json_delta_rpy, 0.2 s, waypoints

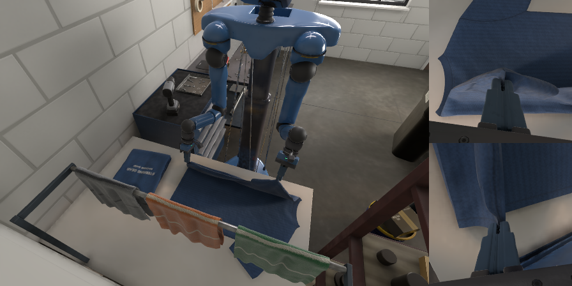R 424 -281 914, 31 0 -95, 95 0 31, 2. L 448 242 1036, 53 -10 -84, -18 -98 1, 3. Base. Camera 1083 165 1902, -63 -25 -74, -36 93 -2

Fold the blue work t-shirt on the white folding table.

{"right": {"position": {"x": -0.3, "y": 0.0, "z": 0.2}, "rotation": {"roll": 0.0, "pitch": -0.1, "yaw": 0.0}}, "left": {"position": {"x": -0.1, "y": 0.0, "z": 0.1}}, "base": {"forward": -8.1, "left": 0.0, "turn_left": 0.0}}
